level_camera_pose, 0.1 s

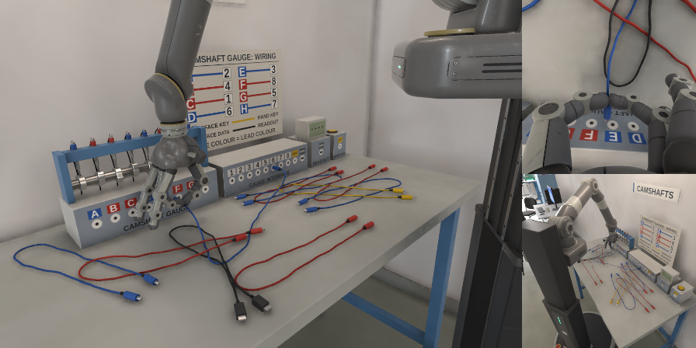R -206 344 788, 0 100 0, -71 0 -71, 0, tips 0 -13 158, 30 96 176, 0 8 160, -30 100 175. Base. Camera 1255, -1 33 95, 100 4 0
R449586447500600500429500429000t500500500i500500500m500500500r500500500 B500500500

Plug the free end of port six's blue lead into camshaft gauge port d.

R442586441497600502430500428000t500507496i500499501m500488493r500501499
